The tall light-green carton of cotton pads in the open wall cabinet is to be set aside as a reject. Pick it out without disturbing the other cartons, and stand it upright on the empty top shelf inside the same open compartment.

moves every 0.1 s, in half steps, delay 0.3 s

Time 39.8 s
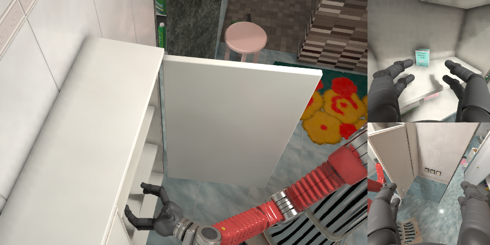C557 R649668471412548493487491599126t518426647i518574647m482574647r482426647e739703509 L469757347420515558559500581063t518540647i518461646m482461646r482540646e584779348

L480496502
L496496500
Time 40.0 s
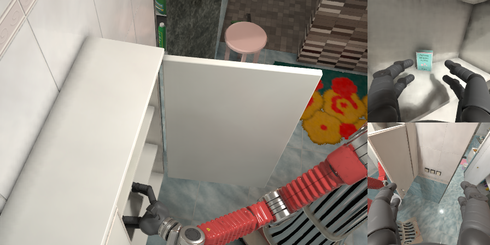C557 R649668471412548493487490599126t518426647i518574647m482574647r482426647e739703509 L460759349422514561562500579063t518540647i518461646m482461646r482539646e577775347

hold
hold
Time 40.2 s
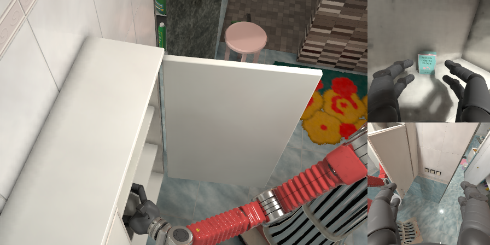C557 R649668471413548493487491599126t518426647i518574647m482574647r482426647e739703509 L455760350424515563564500577063t518540647i518461646m482461646r482539646e572772346

L491500507
L479502515502498501500
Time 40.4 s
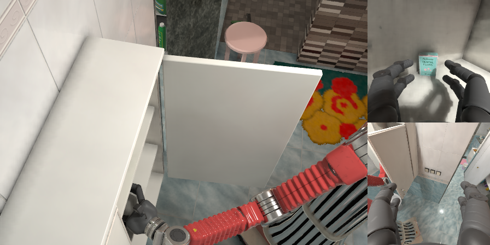C557 R649668471413548493487491599126t518426647i518574647m482574647r482426647e739703509 L455759350424515563564500577063t518540647i518461646m482461646r482539646e571771346

L473504519502496501500
L472504521
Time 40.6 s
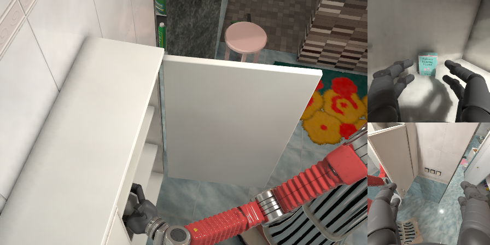C557 R649668471413548493487491599126t518426647i518574647m482574647r482426647e739703509 L455759350424515563564500577063t518540647i518461646m482460646r482539646e571771346

L477502519500498500500
L481500514
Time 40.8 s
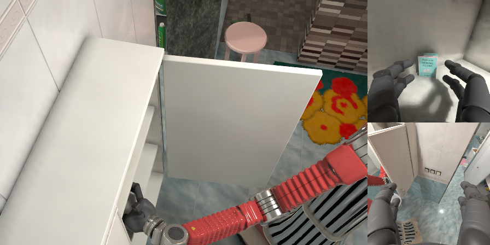C557 R649668471413548493487491599126t518426647i518574647m482574647r482426647e739703509 L452760352423514562563500578063t518540647i518461646m482460646r482539646e570770347

L485498511e488492513
L487496510
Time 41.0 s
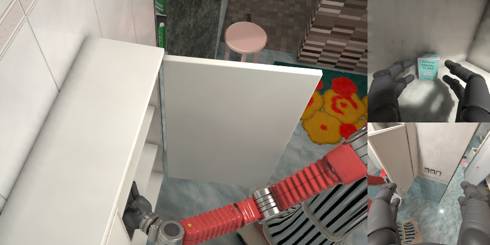C557 R649668471413548493487491599126t518426647i518574647m482574647r482426647e739703509 L449761355423514562563500578063t518540647i518461646m482460646r482539646e568769348

L493496506
hold
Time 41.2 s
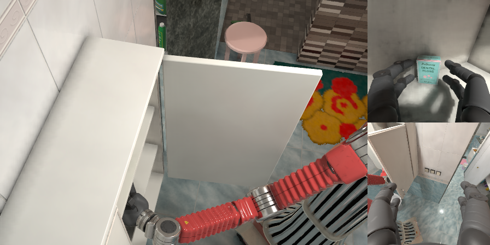C557 R649668471413548493487491599126t518426647i518574647m482574647r482426647e739703509 L447761356423515562562500578063t518540647i518461646m482460646r482539646e567769349

hold
L500498500t500498500i500502500m500502500r500498500
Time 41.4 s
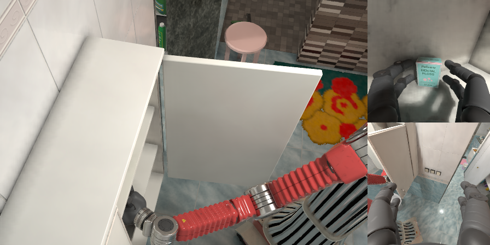C557 R649668471413548493487491599126t518426647i518574647m482574647r482426647e739703509 L445761357423514562562500578063t518540647i518461646m482460646r482539646e566768349

L497498501t500495500i500505500m500505500r500495500
L497498501t500495500
Lt500495500i500505500m500505500r500495500
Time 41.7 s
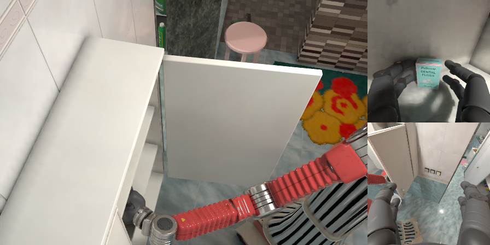C557 R649668471413548493487491599126t518426647i518574647m482574647r482426647e739703509 L445761357423514562562500578063t518540647i518461646m482460646r482539646e566768350

Lt500495500i500505500m500505500r500495500
Lt500495500i500505500m500505500r500495500
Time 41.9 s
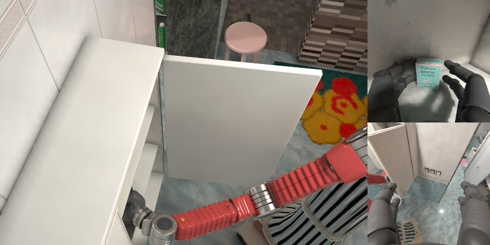C557 R649668471413548493487491599126t518426647i518574647m482574647r482426647e739703509 L445761358423514562562500578057t518537647i518464646m482463646r482537646e566768350

Lt500495500i500505500m500505500r500495500
Lt500500499i500499500m500499500r500499500
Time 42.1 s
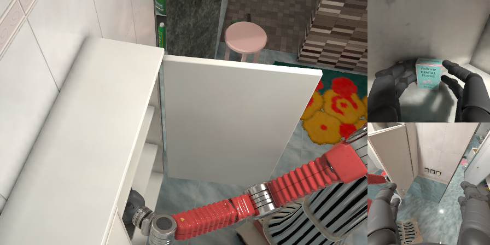C557 R649668471413548493487491599126t518426647i518574647m482574647r482426647e739703509 L445761358423514562562500578052t518534647i518466646m482466646r482534646e566768350

Lt500496499i500505499m500505499r500495499
L504496500500496500500t500492498i500511498m500511498r500490498
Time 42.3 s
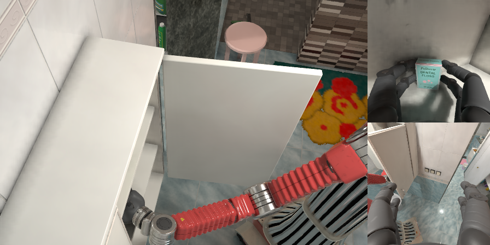C557 R649668471413548493487491599126t518426647i518574647m482574647r482426647e739703509 L445761358423514562562500578048t518532647i518468646m482468647r482532647e566768350

L509494499500492500500t500489498i500515497m500515497r500486497
L511494500500490500500t500490498r500487497
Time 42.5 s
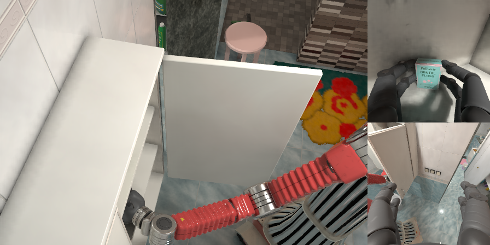C557 R649668471413548493487491599126t518426647i518574647m482574647r482426647e739703509 L445761358423514562562500578048t518532647i518468647m482467647r482531647e566768350

L511494500500486500500
L511496500500480500500
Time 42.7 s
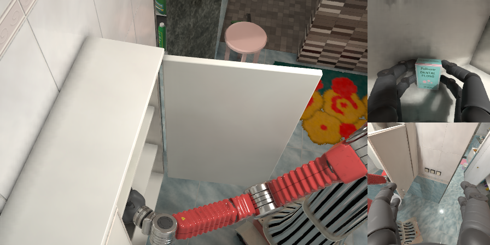C557 R649668471413548493487491599126t518426647i518574647m482574647r482426647e739703509 L446761358421515559560500580045t518531646i518469646m482469646r482530646e567769351

L512498503500474500500
L514498503500474500500e531518551
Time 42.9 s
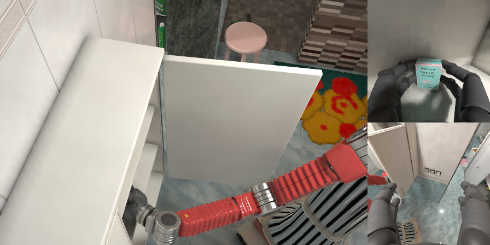C557 R649668471413548493487491599126t518426647i518574647m482574647r482426647e739703509 L447760358418515555556500583045t518531646i518470646m482469646r482530646e569771352

L512496503500474500500
L510498502500478500500
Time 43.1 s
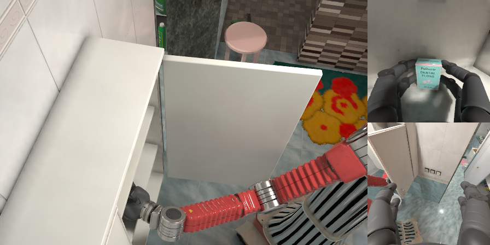C557 R649668471413548493487490599126t518426647i518574647m482574647r482426647e739703509 L448760358413515547548500588045t518531646i518470646m482469646r482530646e573773356

L508498501500482500500
L507500499500486500500
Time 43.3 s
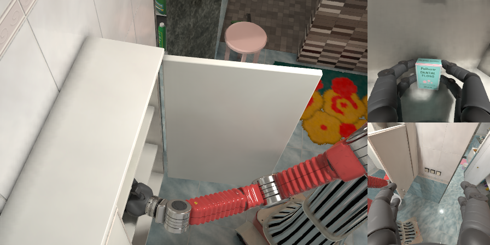C557 R649668471413548493487491599126t518426647i518574647m482574647r482426647e739703509 L449760358409515539539500592045t518531646i518470646m482469646r482530646e576775362

L504502500499492502500
L502500501501496503500
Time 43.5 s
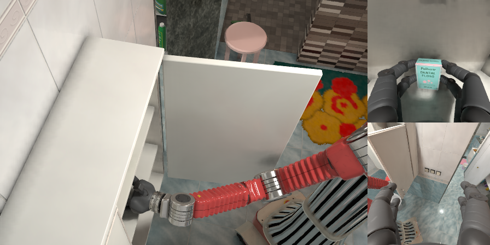C557 R649668471413548493487491599126t518426647i518574647m482574647r482426647e739703509 L450760358407515533533500594045t518531646i518470646m482469646r482530646e578776366

hold
L501498498
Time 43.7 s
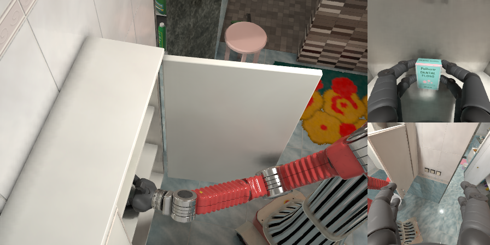C557 R649668471413548493487491599126t518426647i518574647m482574647r482426647e739703509 L450761358406515530530500595045t518531646i518470646m482469646r482530646e578776367

hold
hold
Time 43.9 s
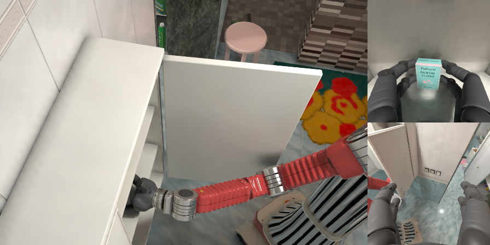C557 R649668471413548493487491599126t518426647i518574647m482574647r482426647e739703509 L450761358405514529529500596045t518531646i518470646m482469646r482530646e579776369

hold
Lt500495499i500507499m500507499r500494499
Lt500499500i500501500m500501500r500499500
Lt500501500i500499500m500499500r500501500
hold
Lt500501500i500499500m500499500r500501500
Lt500501500m500499500r500501500
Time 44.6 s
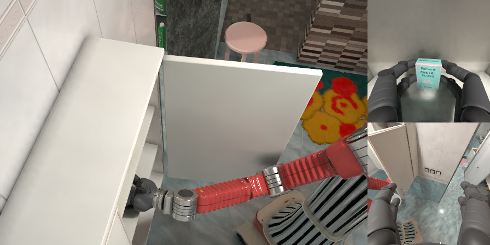C557 R649668471413548493487491599126t518426647i518574647m482574647r482426647e739703509 L450761358405514529529500596049t518532647i518468647m482467647r482532647e579776368

Lt500505500i500495500m500495500r500505500
Lt500508500i500492500m500492500r500508500
Lt500508500i500492500m500492500r500509500
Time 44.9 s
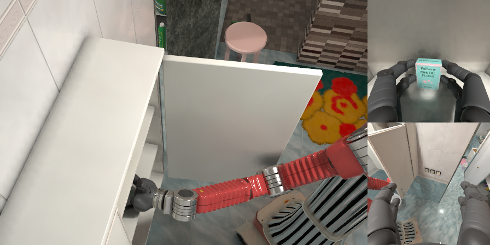C557 R649668471413548493487491599126t518426647i518574647m482574647r482426647e739703509 L450761358405514529529500596049t518533647i518467647m482467647r482532647e579776368

Lr500506500
Li500497500
